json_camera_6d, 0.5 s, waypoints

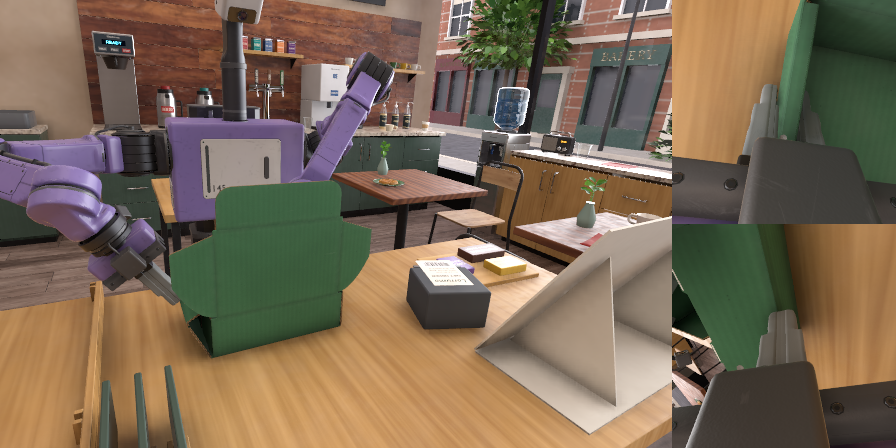R -265 114 645, 47 71 52, -75 64 -19, 0. L -22 147 760, 21 96 -19, -88 10 -46, 13. Base. Camera 401, 5 -95 -31
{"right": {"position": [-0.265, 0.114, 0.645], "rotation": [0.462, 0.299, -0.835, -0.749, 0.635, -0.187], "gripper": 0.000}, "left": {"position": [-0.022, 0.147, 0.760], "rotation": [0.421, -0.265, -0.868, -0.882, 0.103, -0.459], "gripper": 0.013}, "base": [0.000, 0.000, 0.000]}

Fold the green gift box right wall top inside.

{"right": {"position": [-0.245, 0.109, 0.647], "rotation": [0.456, 0.300, -0.838, -0.713, 0.687, -0.142], "gripper": 0.046}, "left": {"position": [-0.020, 0.155, 0.760], "rotation": [0.413, -0.294, -0.862, -0.882, 0.105, -0.459], "gripper": 0.004}, "base": [0.000, 0.000, 0.001]}
